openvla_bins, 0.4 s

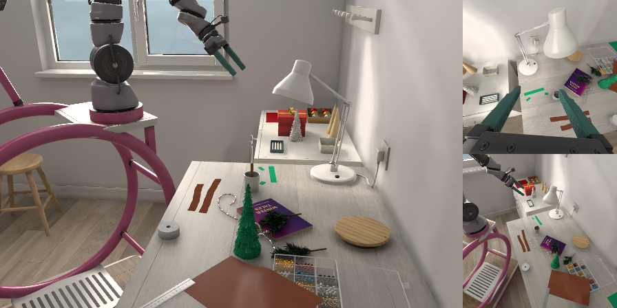R 22 -297 1450, 65 76 6, -38 39 -84, 80. Camera 646, -1 -93 -36

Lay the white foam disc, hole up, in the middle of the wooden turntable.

150 161 111 126 149 136 255
